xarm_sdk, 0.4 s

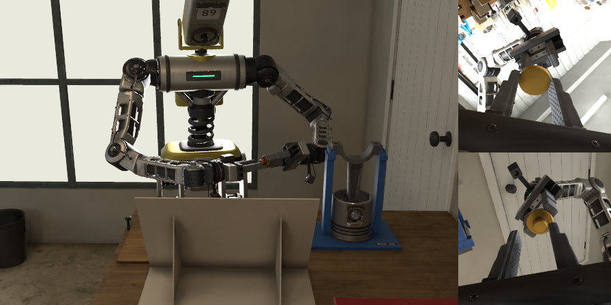R 361 127 191, -34 94 0, -94 -34 -9, 36. L 334 178 191, 34 -94 0, 67 24 70, 38. Base. Camera 1928 -198 737, -94 15 -30, 15 99 0
right.set_servo_cartesian([360.9, 127.4, 191.1, -88.3, 84.9, 21.6])
right.set_gripper_position(277)
left.set_servo_cartesian([334.2, 177.9, 191.0, 90.4, 45.5, 20.3])
left.set_gripper_position(290)
base.move(0.0, 0.0, 0.0)

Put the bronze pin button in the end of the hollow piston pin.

right.set_servo_cartesian([413.2, 82.7, 190.8, -88.0, 84.9, 22.0])
left.set_servo_cartesian([361.1, 265.5, 158.7, 91.9, 60.0, 43.3])
left.set_gripper_position(0)
